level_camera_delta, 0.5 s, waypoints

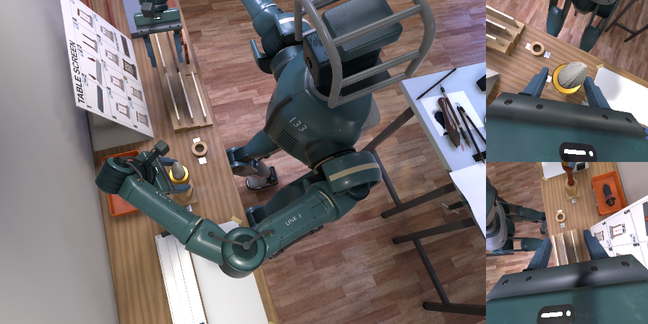R -133 711 572, 19 79 -59, -96 1 -29, 61. L -88 805 278, 53 79 30, 49 0 -87, 68. Base. Camera 986, 9 92 37, 99 -10 0

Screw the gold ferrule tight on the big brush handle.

R500500500 L500500500500445500500
